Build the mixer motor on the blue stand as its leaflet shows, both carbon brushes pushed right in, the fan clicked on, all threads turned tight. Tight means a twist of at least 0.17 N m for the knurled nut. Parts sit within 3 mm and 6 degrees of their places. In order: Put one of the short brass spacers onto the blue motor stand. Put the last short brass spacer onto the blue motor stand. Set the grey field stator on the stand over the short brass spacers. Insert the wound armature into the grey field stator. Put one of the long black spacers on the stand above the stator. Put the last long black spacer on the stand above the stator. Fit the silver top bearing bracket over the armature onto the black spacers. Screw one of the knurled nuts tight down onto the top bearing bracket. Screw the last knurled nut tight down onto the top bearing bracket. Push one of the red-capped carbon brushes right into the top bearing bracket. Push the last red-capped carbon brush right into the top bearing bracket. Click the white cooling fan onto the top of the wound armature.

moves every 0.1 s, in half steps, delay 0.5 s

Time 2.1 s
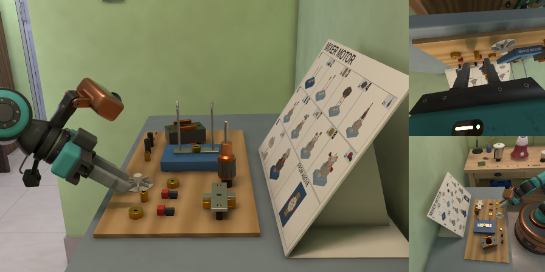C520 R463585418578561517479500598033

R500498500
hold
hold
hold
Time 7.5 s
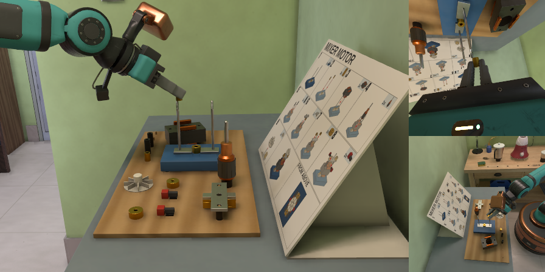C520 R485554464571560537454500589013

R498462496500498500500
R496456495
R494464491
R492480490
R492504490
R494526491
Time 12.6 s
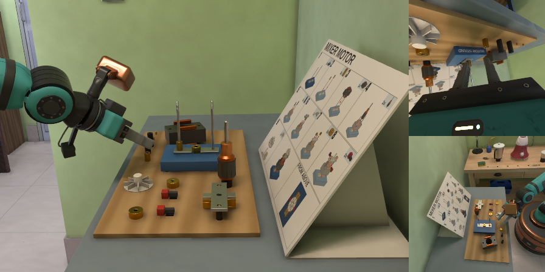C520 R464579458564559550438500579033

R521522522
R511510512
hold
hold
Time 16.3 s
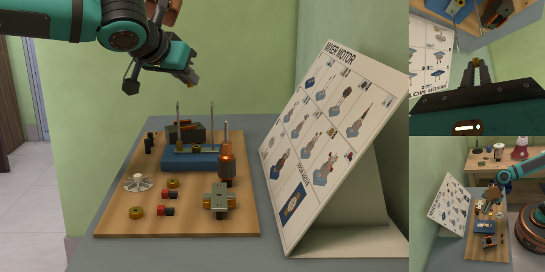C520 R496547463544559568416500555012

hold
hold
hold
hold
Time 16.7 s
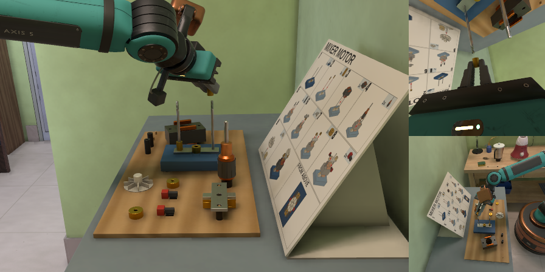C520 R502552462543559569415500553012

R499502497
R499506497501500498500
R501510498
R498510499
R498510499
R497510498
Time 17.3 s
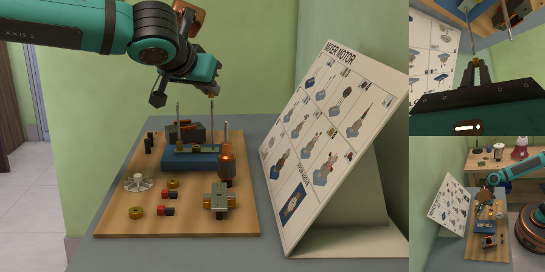C520 R502552462543559569415500553012

R498508499
hold
hold
hold
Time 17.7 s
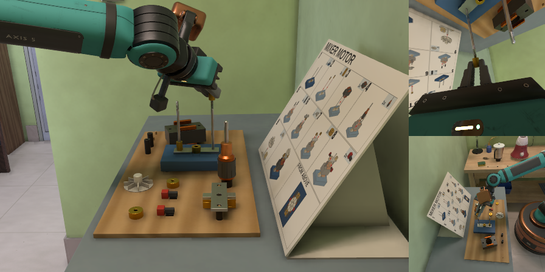C520 R503554462543558569415500553012

hold
R497508498
R498522499
R499548497
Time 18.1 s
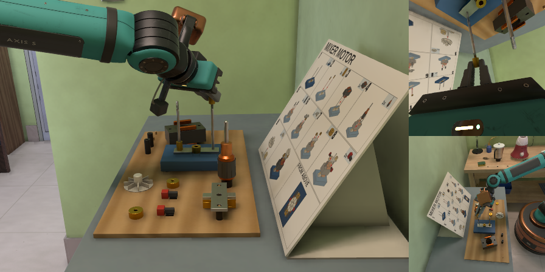C520 R503556462543558569415500553012

R499570497
R498588496
R497594498
R497586498497502501500
R497574498
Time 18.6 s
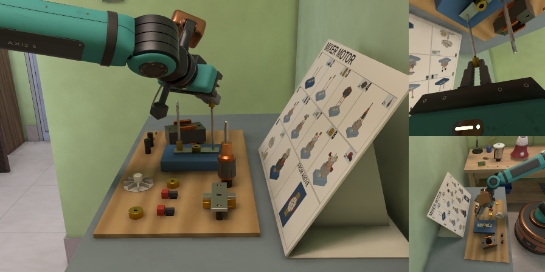C520 R503558462543558569415500553012

R497554498
R497536498500500500511
R499518497
hold
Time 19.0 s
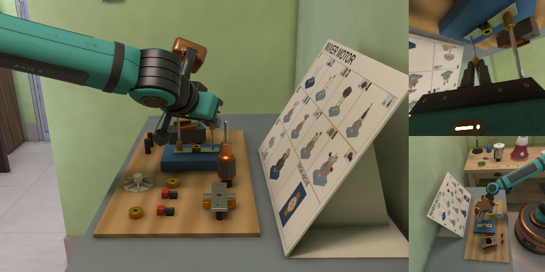C520 R503574462543558569415500553012

hold
hold
hold
hold
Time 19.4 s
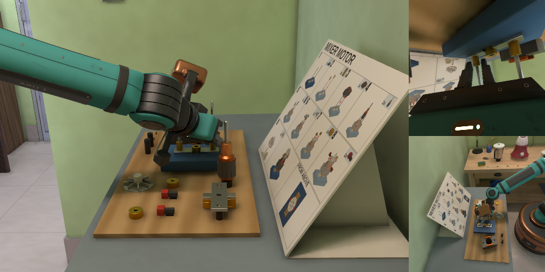C520 R503581462544559568416500554023

hold
R497496501
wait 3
R494488491
R490474483
R482444473
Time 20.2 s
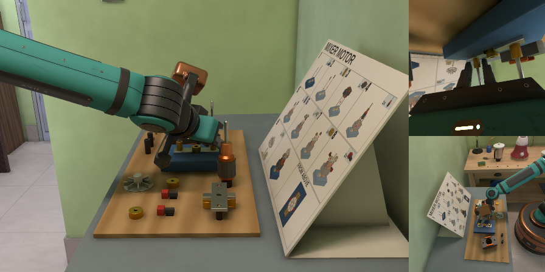C520 R503582462543559568415500553023

R480416469
R484388474500502500500
R487372484500504500500
R488378496500512500500
R482394509500520500500
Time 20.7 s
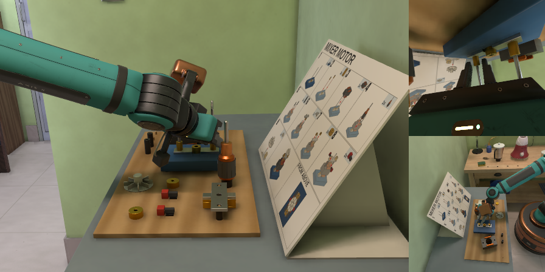C520 R502580461543559568415500553023

R466422525500524500500
R451450539500528500500
R434480554500532500500
R420504564500536500500
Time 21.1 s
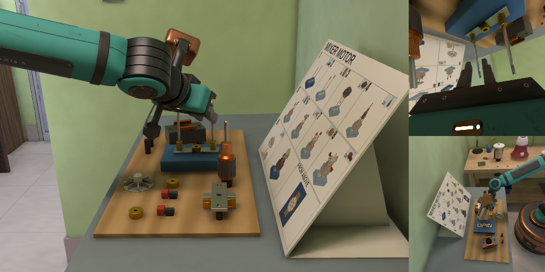C520 R499563457544559568416500555023

R417520564501536498500
R422526560501532498500
R430530556501530498500
R435534552500530500500
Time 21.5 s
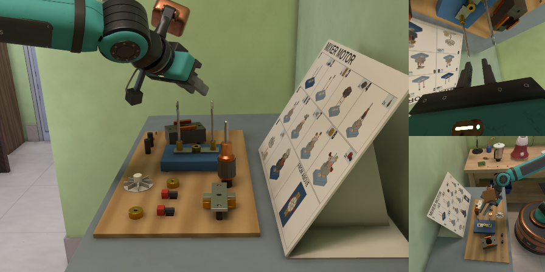C520 R493551463554560559426500567023

R435534552500530500500
R436538548500530500540
R437538546501528498540
R443542541501528498540
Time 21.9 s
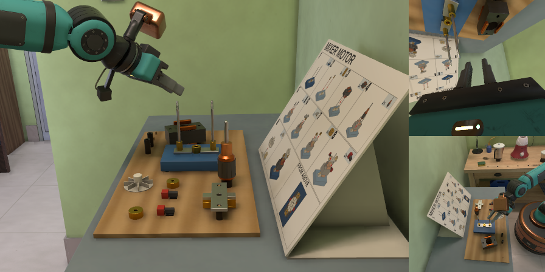C520 R482554472564559549439500579023

R458544532501524498523
R476546520502522501500
R500548510502520501500
R518546505500518500500
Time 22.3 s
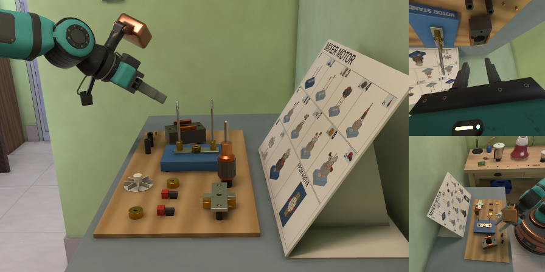C520 R471560481571559538453501588046

R524538504500514500500
R522524503
R512510501
hold
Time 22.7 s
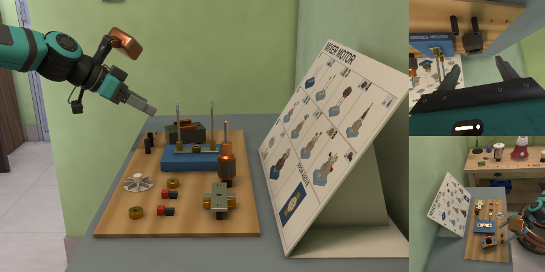C520 R465569486576559527467500594080

hold
hold
R506502502
R517510504
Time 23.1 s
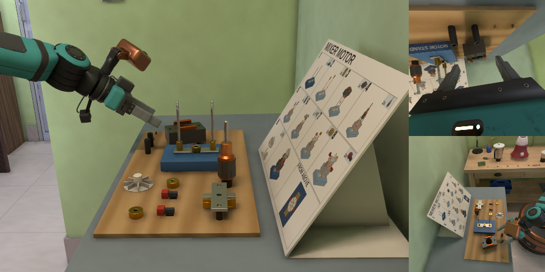C520 R469575487578559522473500596080

R533522508
R546534510
R553540512
R555542511501502498500
R548536511
R540528508
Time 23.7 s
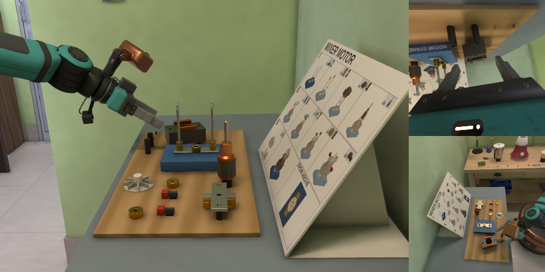C520 R471576488578559522473500596080

R530520506
R519510504
R509504501
hold
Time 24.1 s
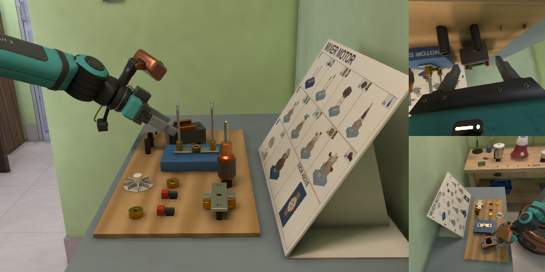C520 R478582489578559522473500596080

hold
hold
hold
R497496498499498502460
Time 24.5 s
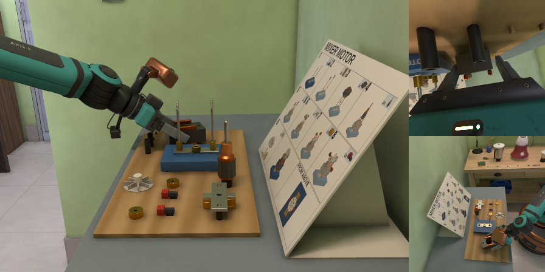C520 R484586491578559522473500596080

R497496498499498502460
R497496498500498500460
R498496499500500500490
R498494499500500500490
R498484499500500500490
R498468496
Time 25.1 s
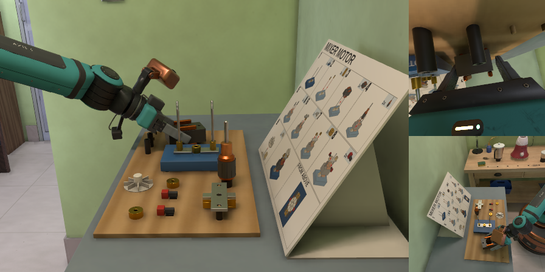C520 R485587491578559522473500596072

R500434490501504498500
R501404481501510498500
R505378465501518498500
R509366448501522498500
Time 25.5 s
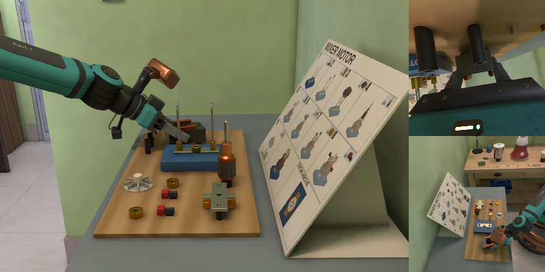C520 R485587491577559522473500596058

R515366428499524497500
R519372416499524497500
R521386410499524497500
R520402407501522498500
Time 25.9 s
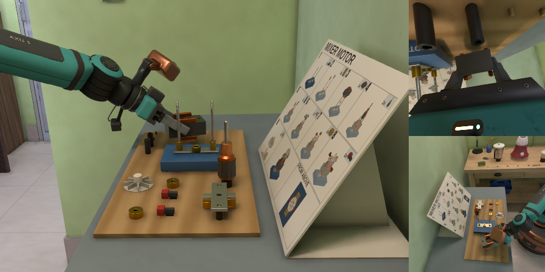C520 R485580490578560520474500597058

R519428416499518497500
R516454424499516497500
R512486440499514497500
R509516455499512497500
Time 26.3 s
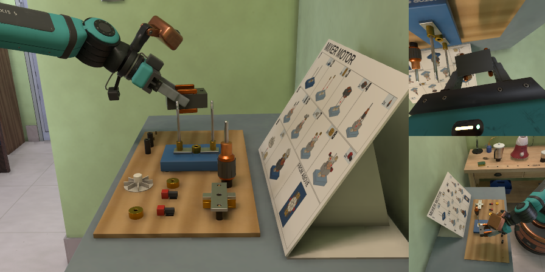C520 R487559480580560510487500599058

R504528473
R501526488
R497514493501502498500
hold
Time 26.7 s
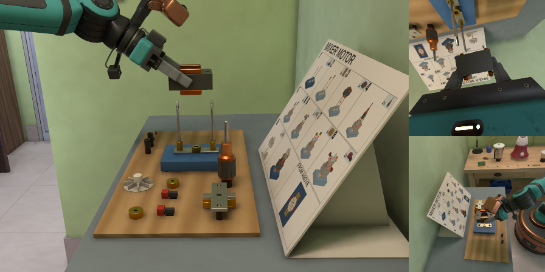C520 R491547467580560502498500600058

hold
hold
hold
R498496499
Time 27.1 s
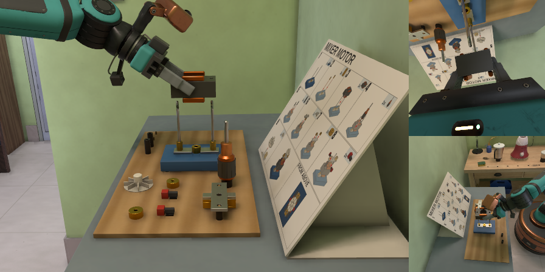C520 R492551461581559497503500600058

R498500499
R498504499500500500500
R497506498
R497508498
R497508498
R497506498
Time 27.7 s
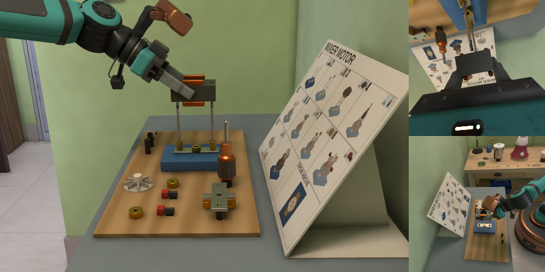C520 R492552461581559497504500600058

hold
hold
hold
hold
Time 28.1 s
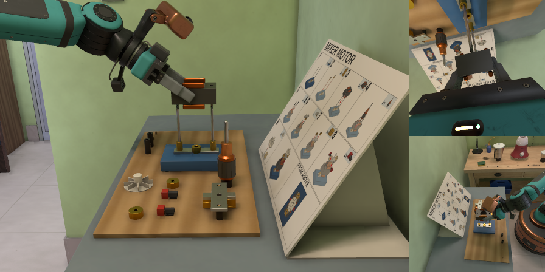C520 R492554461580560497504500600058

R498506499
R498524499
R498554499
R497576498
R497586498
R497580498
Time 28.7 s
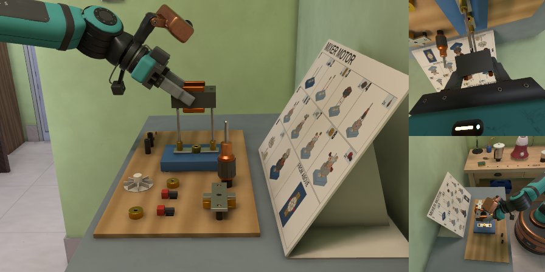C520 R492555461580560497504500600058

R497562498
R497542498500500500510
R497522498500500500509
hold
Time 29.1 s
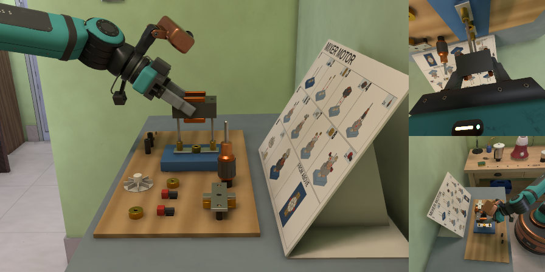C520 R492565461580560497504500600058

hold
hold
hold
hold
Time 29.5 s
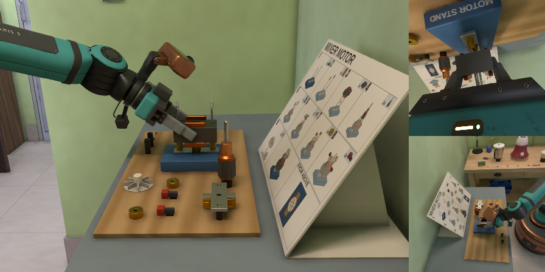C520 R492575461580559497504500600067

hold
R491488499
R481478499
R470458501
R464440499
R468416500
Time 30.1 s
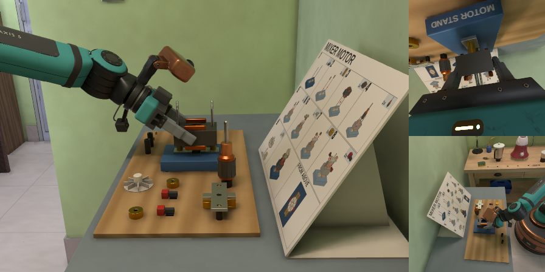C520 R492577461580560497504500600067

R478402497500500500479
R491402489
R499416477
R509440455
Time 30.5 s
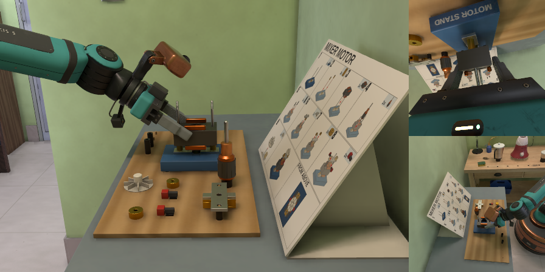C520 R489573462580560497504500600067

R518468432
R525502408
R530528392501500498500
R535544388
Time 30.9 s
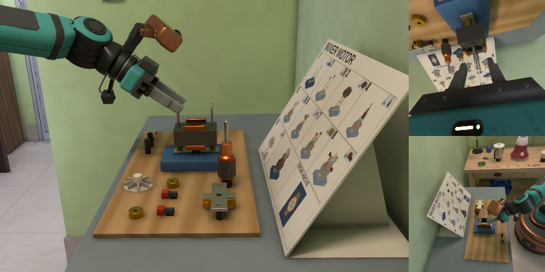C520 R486559461580560497504500600046

R543554396
R550556420
R555554445
R556548471
